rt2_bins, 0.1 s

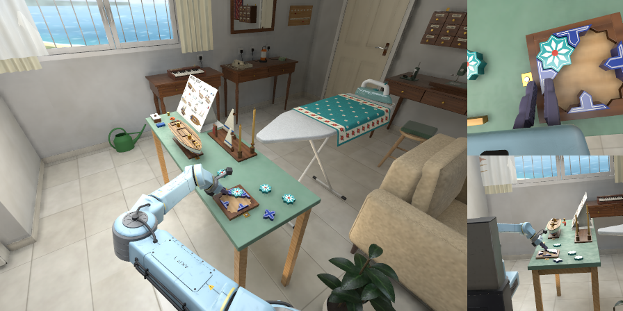R 641 -192 33, 1 -66 -75, -100 -3 1, 13. Base. Camera 16 139 723, 70 -42 -58, -51 -86 0

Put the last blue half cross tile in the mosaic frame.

0 125 122 135 128 128 132 209 128 128 128
